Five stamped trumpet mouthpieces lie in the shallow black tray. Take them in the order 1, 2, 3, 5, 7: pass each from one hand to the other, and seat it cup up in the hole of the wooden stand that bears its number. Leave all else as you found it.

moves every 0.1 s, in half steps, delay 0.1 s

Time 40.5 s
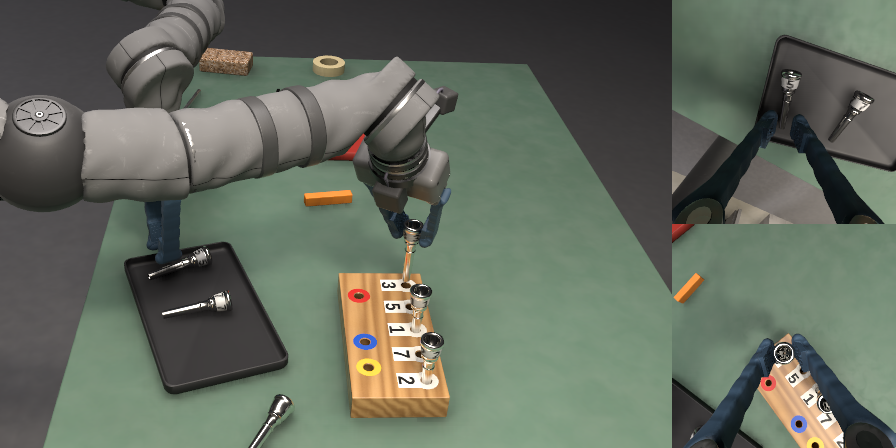C533 R534650474522587544589500455021e443592411 L453668482500600500550500413018e453606565

L500502500
R500500498
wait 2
R500504500 L500504500
R500508500 L500506500
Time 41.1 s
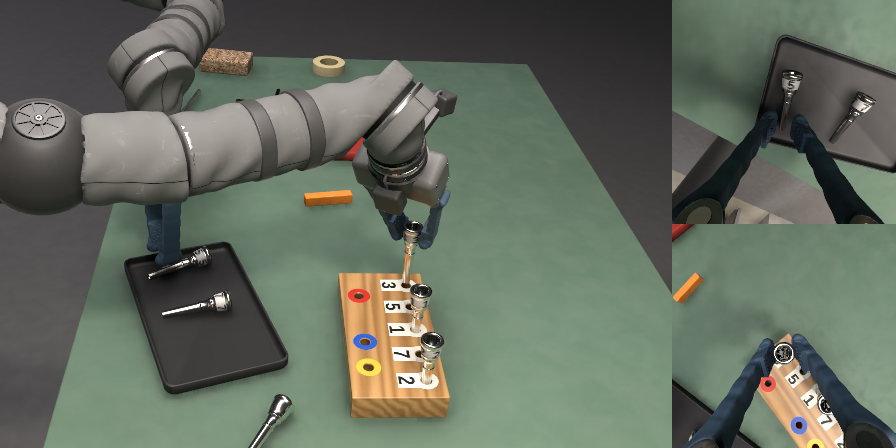C533 R534650474522587545589500455021e443592410 L453668482500600500550500413018e452606566

R500512500 L500510500
R502512500 L500512498
R502512500 L500512498
R500512500 L500512500
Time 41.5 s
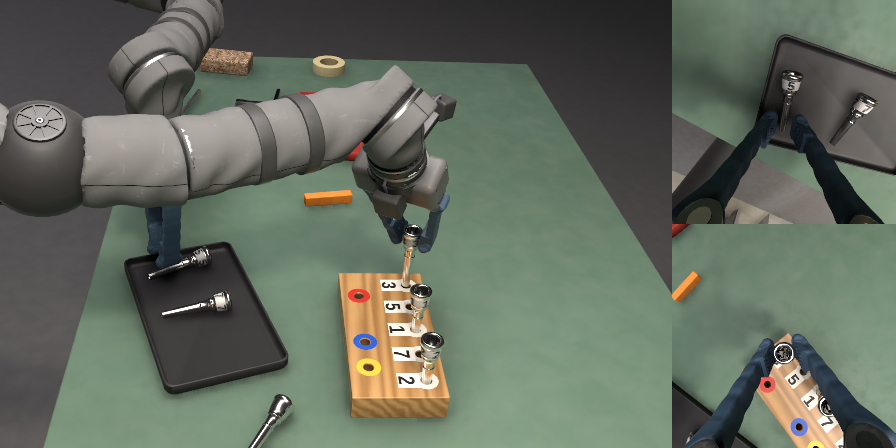C533 R534652474522587545589500455021e443593411 L453670482500600500550500414018e452607566

R500512500 L500512500
R500512502 L500514502
R500512500 L500514500
R498512500 L500512500
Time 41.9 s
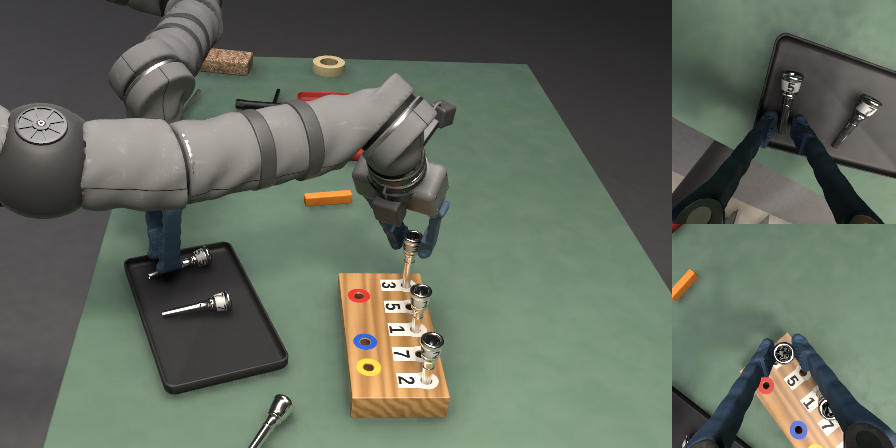C533 R534654474522587545589500455021e443594412 L453672482500600500550500413018e451609565

R500512500 L500512500
R500512500 L500512500
R500512500 L500512500
R500512500 L500512500
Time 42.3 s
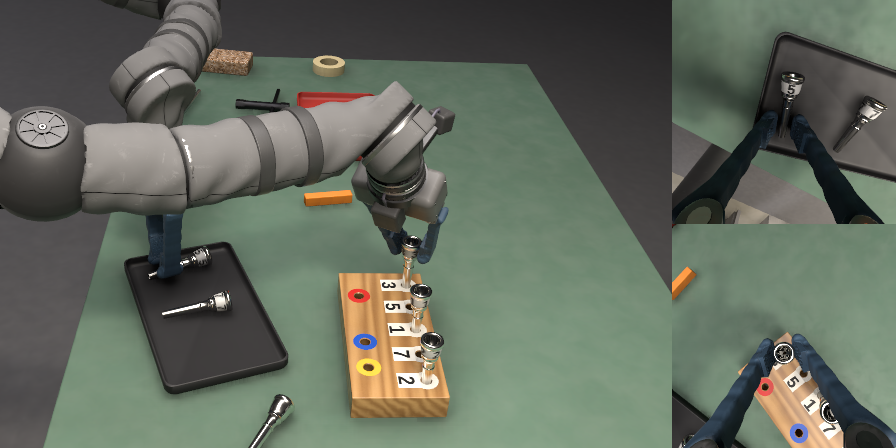C533 R534656474522587545589500455021e443595412 L453674482500600500550500413018e451610565

R500512500 L498512500
R500512500 L498512500
L500508500
hold
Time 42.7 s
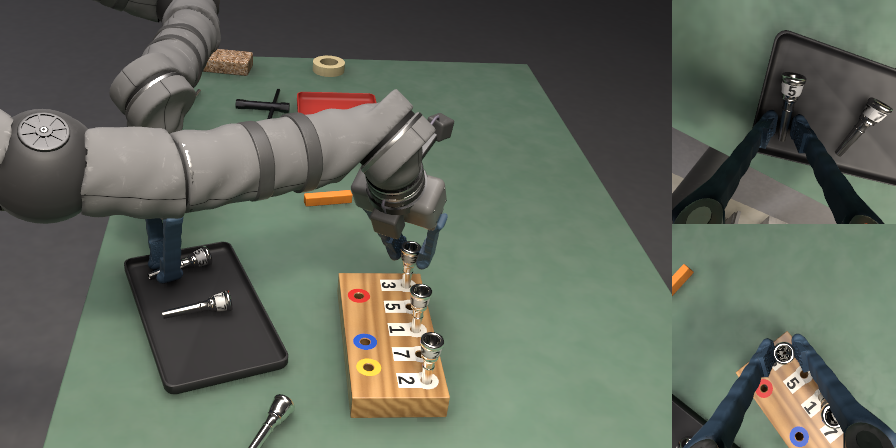C533 R534658474522587545589500455021e442596413 L453676482500600500550500413018e450611565

hold
hold
hold
R500502500500500500514 L500502500500500500482
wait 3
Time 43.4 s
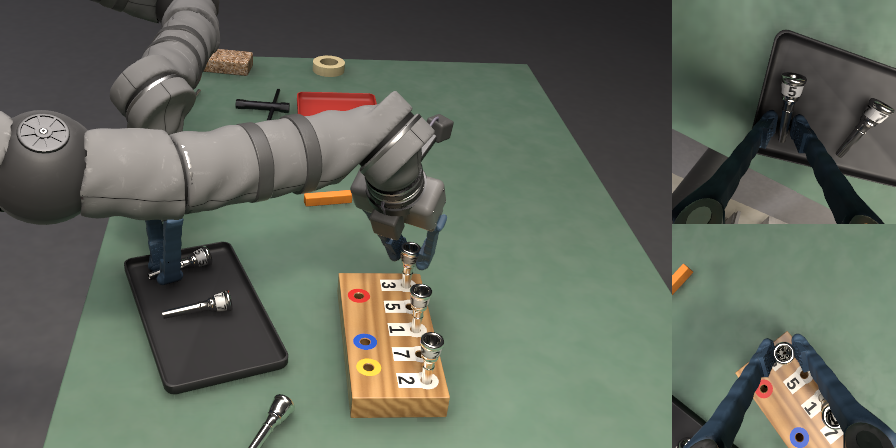C533 R534658474523587545589500455021e442596413 L453676482500600500550500413018e450612565

hold
hold
hold
hold
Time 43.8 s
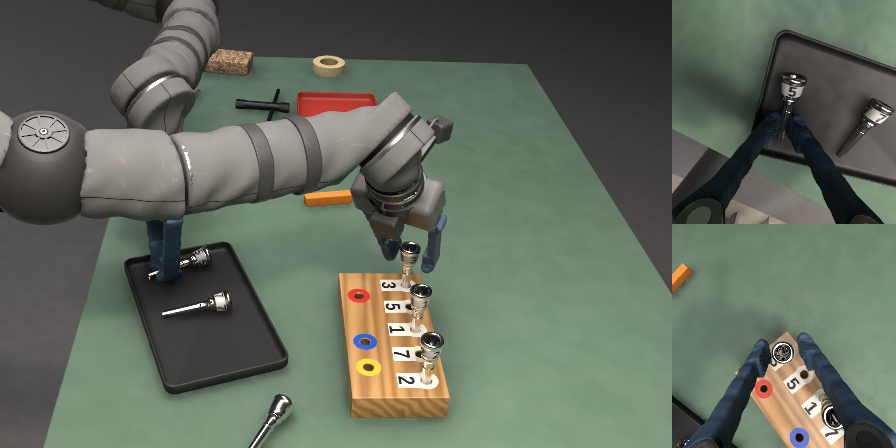C533 R534659474522587545589500455035e442596413 L453677482500600500550500413010e450612565

R500494498 L500494500
R497484496 L502482500e504494499
R495470493 L508464499501502496500e511482496
R492456489498500502500 L517446495502506489500
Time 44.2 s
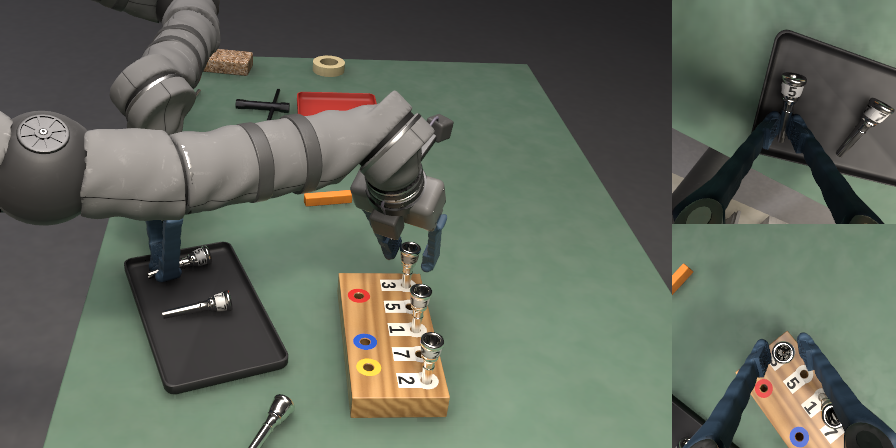C533 R534658474522587545589500455035e442596412 L453676482500600500550500413010e450611566

R486452488499500506500e504470475 L531438490504512479500
R476456490498500511500 L547442487507516470500
R462464493497500519500 L558452485509520462500
R450466493497498527500 L564462484511522457500
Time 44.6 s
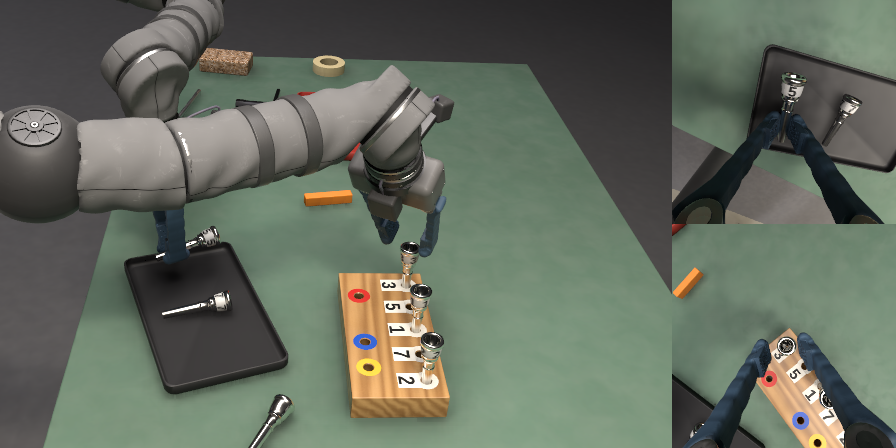C533 R532651473520587544589502455035e443592408 L457667481510599501545497411010e453605563

R438464493496498535500 L566468482510522455500
R426458493497500541500 L566472482510522455500e507500474
R417454491496500543500 L566474482508522456500e502508479
R413452490494500546500 L566474482508524456500
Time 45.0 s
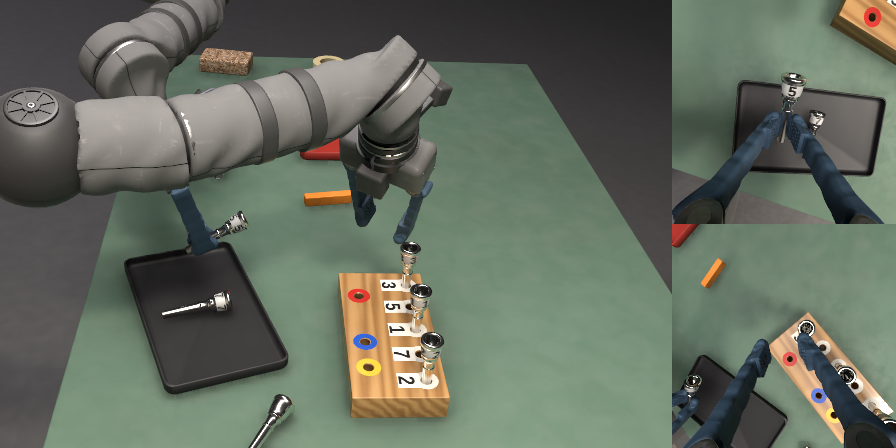C533 R522645471505590543588516455035e444588407 L468661478534594504532492406010e456602558

R415452491494498546500 L565474480508524456500
R422458494494498544500 L565472480508524456500
R430468496495498538500 L563472480508522456500
R441482499496500531500 L562472483509522458500
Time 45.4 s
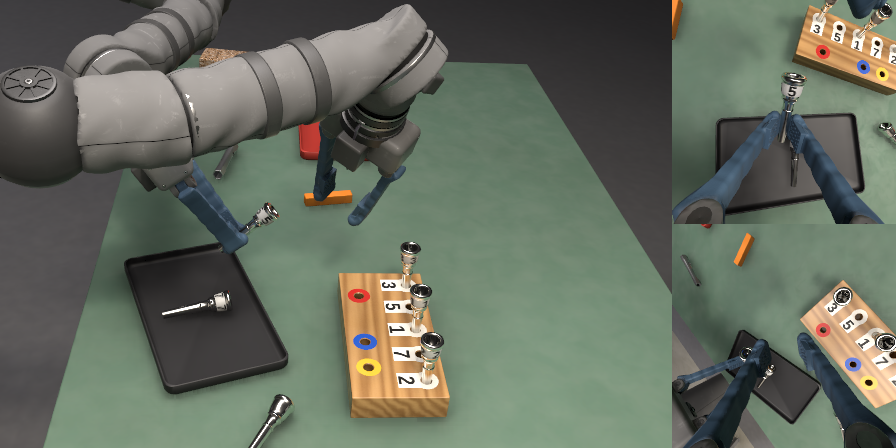C533 R508637470483590540581536454035e444583408 L479657474557582502517491402010e456604556

R454496502498500523500 L552476484507518462500
R469504506499500514500 L539482489505514473500
R481506506 L523490494503508481500
L511494496
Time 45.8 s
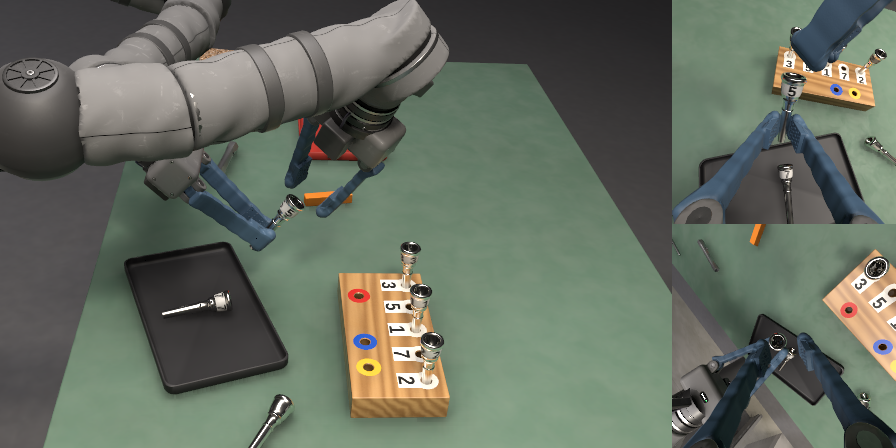C533 R500635470470587539575547453035e444583408 L488653472573568498504493400010e456605555

L506498499501502496500
R500502500500500502500
R500500500
R500500500
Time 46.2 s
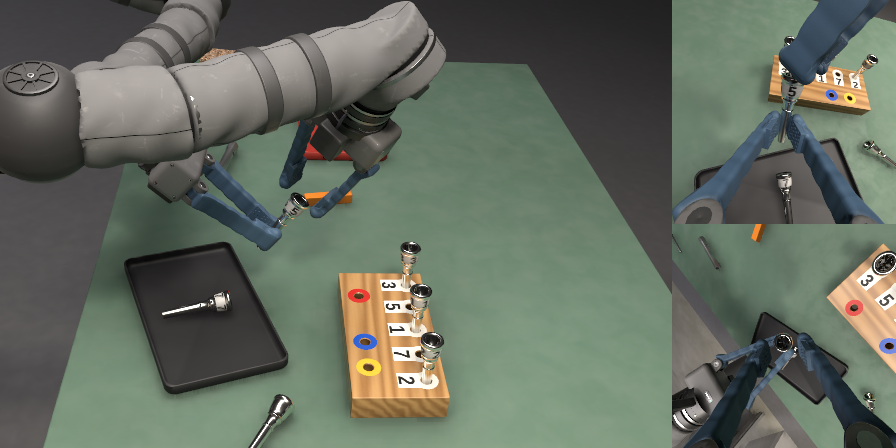C533 R499636471469587538575548453035e444583408 L490652471576565497502493400010e456605555

R498500500
R496506503
R493514505
R490524510
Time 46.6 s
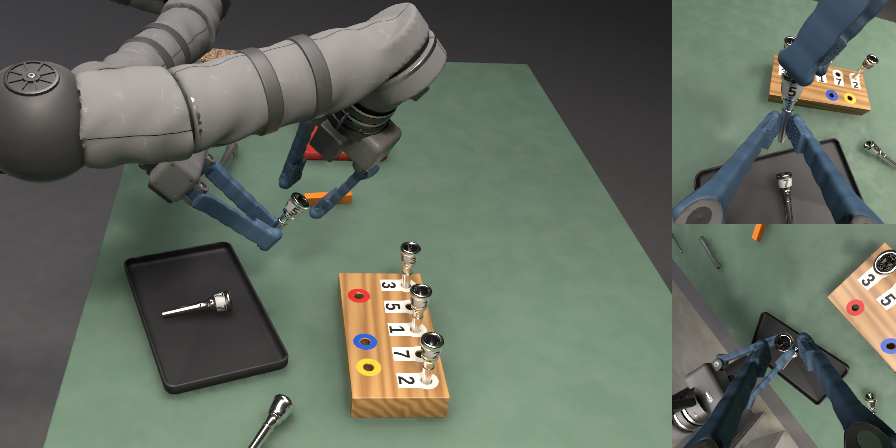C533 R498636471468587539574548453035e444583409 L490652471576565497502493400010e456605555

R488530512
R488530512
R492524510
R495516505
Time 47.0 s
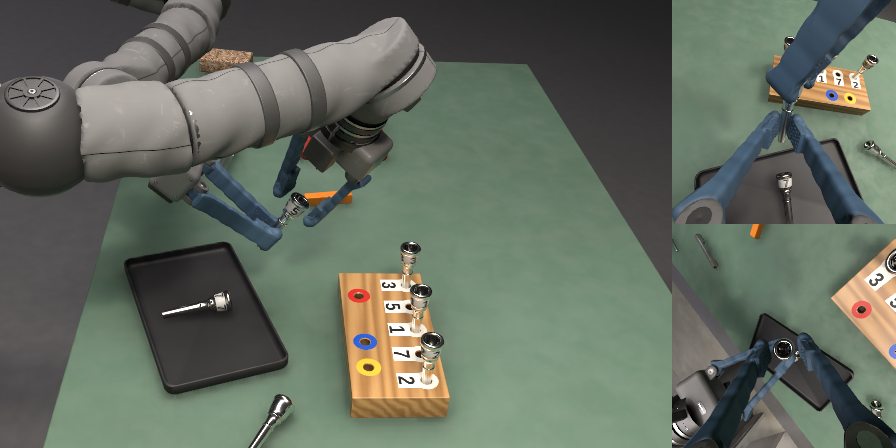C533 R497641473468587538574548453035e444586408 L490652471576565497502493400010e456605555

hold
hold
R500500500500500500465
hold
hold
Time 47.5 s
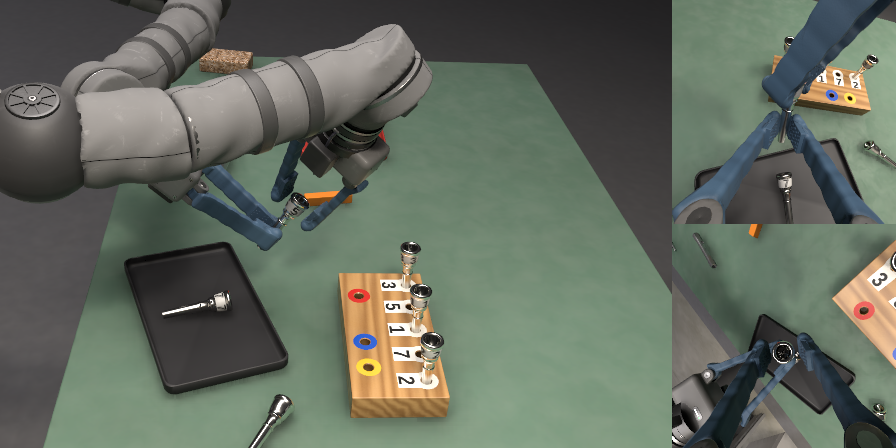C533 R496642473468587539574548453035e444587408 L490652471576565497502493400010e456605555

hold
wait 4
L500500500500500500513
hold
hold
